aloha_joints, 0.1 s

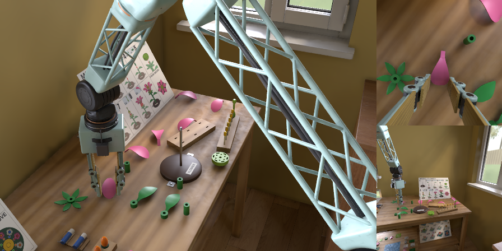R joints 17 43 105 0 31 43, 766 -230 39, 2 -1 -100, -87 -49 -1, 44. Torso joints 31. Base. Camera 181 591 943, 31 -77 -57, -93 -38 1
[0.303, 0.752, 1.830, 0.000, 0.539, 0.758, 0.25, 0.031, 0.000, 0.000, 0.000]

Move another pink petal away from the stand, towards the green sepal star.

[0.303, 0.752, 1.831, 0.001, 0.539, 0.756, 0.34, 0.031, 0.000, 0.000, 0.000]
